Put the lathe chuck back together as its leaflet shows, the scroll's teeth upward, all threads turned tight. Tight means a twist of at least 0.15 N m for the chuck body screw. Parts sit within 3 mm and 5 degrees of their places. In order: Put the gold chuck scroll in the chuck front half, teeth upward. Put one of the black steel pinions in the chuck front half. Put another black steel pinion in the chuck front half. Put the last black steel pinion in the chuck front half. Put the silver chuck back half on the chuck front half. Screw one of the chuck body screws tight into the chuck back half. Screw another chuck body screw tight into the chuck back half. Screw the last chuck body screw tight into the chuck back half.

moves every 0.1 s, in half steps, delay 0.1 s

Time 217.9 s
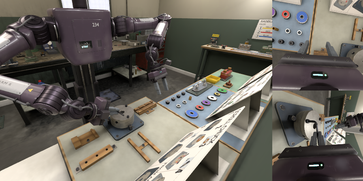C530 R480601375558550564533413538005e368541344 L542597413532588466427500432060e548509501

hold
hold
hold
R494484502497498499500
R487472499493494500500
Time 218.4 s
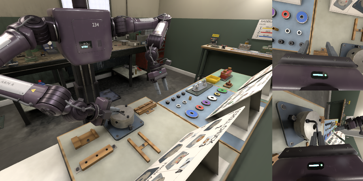C530 R481600375556550566532413539005e369541344 L542597413532588466427500432060e548509501

R465482494474484501500
R443496490457472500500
R431502486450466500500
R431504483448466501500
R431504483446466502500
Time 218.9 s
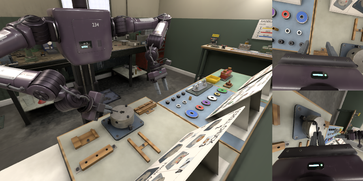C530 R468598372543571556519432571005e364531343 L542597413532588466427500432060e548509501

R433504482446466502500
R433502482448466501500
R436502483448466501500
R443510483448468501500
R450520483448468501500
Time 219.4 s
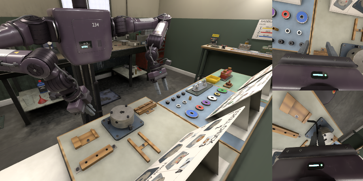C530 R450599367529592525492477597005e357525345 L542597413532588466427500432060e548509501

R463534484448466501500
R476546485447466500500e507510500
R482554488447466500500e513514498
R488556489447468500500
R491556489451470499500
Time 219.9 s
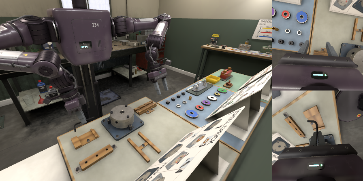C530 R442611362527595485460525588005e357528345 L542597412532588466427500432060e548509501

R492556491456472498500
R491548494466480499500
R492536496480490499500
R495526496490496499500
R499520498497498499510
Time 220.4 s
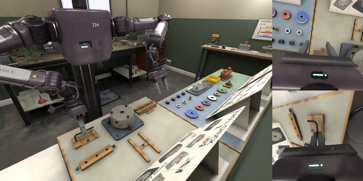C530 R440624360532587462445549568005e354533347 L542597413532588466427500432060e548509501

R500512500500500500507
R500504500500500500500
R498500501
hold
hold
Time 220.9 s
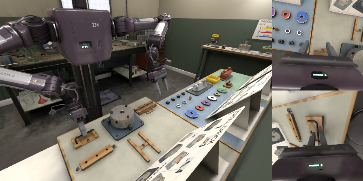C530 R441626360532587462445550567012e354534347 L542597413532588466427500432060e548509501

hold
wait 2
R494488506
R492476510500498500538
R496472508500492507500
R498472501503488515500e541498482
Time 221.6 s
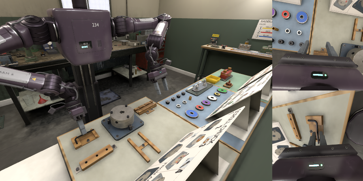C530 R440623361532587463444549566012e354533347 L542597412532588466427500432060e548509501

R501470494504486521500e560494472
R508464483505476533500e586484464
R514456474507466546500e616460458
R515452468506464552500e628434465
R513452469504466550500e617420477
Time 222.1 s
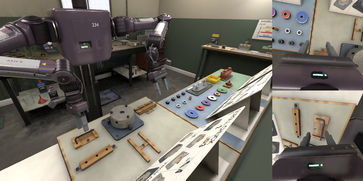C530 R442615358516595471421530554050e371528340 L542597412532588466427500432060e548509501

R509460477505472540500e590430490
R504470485503482527500e565446500
R500484493502490513500e536470503
hold
hold
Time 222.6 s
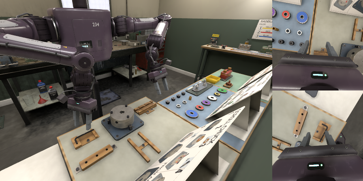C530 R445606353491597475407501536050e392512337 L542597413532588466427500432060e548510501

hold
hold
hold
R498500501500500500500
R498502501
hold
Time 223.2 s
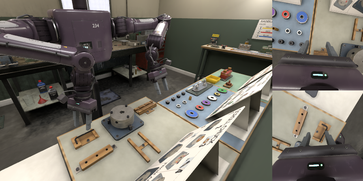C530 R445606353491597476406500535050e392512337 L542597413532588466427500432060e548510501

R498500501
hold
R498498501
hold
hold
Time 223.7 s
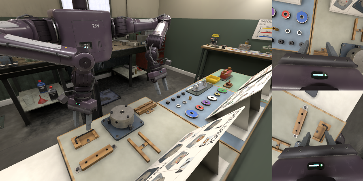C530 R445606353491597476406500535050e392512337 L542597413532588466427500432060e548510501

hold
hold
hold
hold
hold
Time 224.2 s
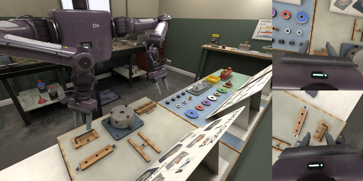C530 R445606353491597476406500535050e392512337 L542597413532588466427500432060e548510501

done
